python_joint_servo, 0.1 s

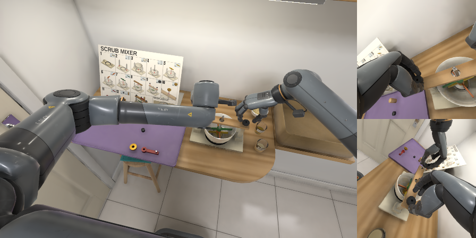R joints 40 50 -39 89 92 -70 -54, 586 -170 169, 1 0 -100, 9 100 0, 35, tips 17 21 123, 26 72 125, 6 73 124, -13 41 67. L joints 57 35 -77 98 26 -81 94, 595 17 166, 0 1 -100, -98 -21 0, 20, tips 17 -27 124, 25 -64 125, 6 -64 124, -14 -43 56. Torso joints 807. Base. Head 11 53. Camera 123 15 714, 59 12 -80, 20 -98 0
right.servo_j([0.702, 0.867, -0.688, 1.561, 1.598, -1.223, -0.944])
right.gripper.move(0.035)
right.move_thumb(0.017, 0.021, 0.123)
right.move_index(0.026, 0.072, 0.125)
right.move_middle(0.006, 0.073, 0.124)
right.move_ring(-0.013, 0.041, 0.067)
left.servo_j([1.004, 0.603, -1.337, 1.719, 0.459, -1.413, 1.643])
left.gripper.move(0.020)
left.move_thumb(0.017, -0.027, 0.124)
left.move_index(0.025, -0.064, 0.125)
left.move_middle(0.006, -0.064, 0.124)
left.move_ring(-0.014, -0.043, 0.056)
torso.move(0.807)
base.move(0.000, 0.000, 0.000)
head.move(0.200, 0.920)

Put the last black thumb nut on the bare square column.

left.servo_j([0.999, 0.559, -1.325, 1.685, 0.447, -1.494, 1.725])
left.gripper.move(0.005)
left.move_thumb(0.018, -0.036, 0.121)
left.move_index(0.025, -0.058, 0.124)
left.move_middle(0.006, -0.060, 0.122)
left.move_ring(-0.013, -0.042, 0.057)
head.move(0.197, 0.919)
